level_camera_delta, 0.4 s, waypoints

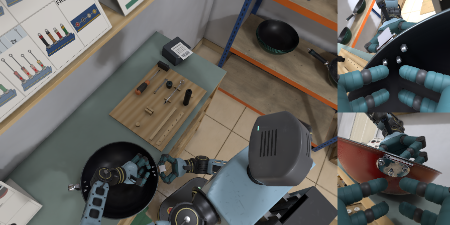R 38 1044 263, -96 -23 -19, -11 -33 94, 13, tips 19 -15 109, 19 15 109, -19 14 109, -19 -15 109. L 3 1024 265, 75 57 35, -10 61 -78, 12, tips 19 14 109, 19 -14 109, -19 -14 110, -19 14 109. Base. Camera 1090, 8 88 46, 100 -9 0

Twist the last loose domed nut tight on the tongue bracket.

R502503498506506500501t500500500i500501500m500500500r500501500 L504509478411462471499t500500500i500500500m500500500r500500500 B500500500
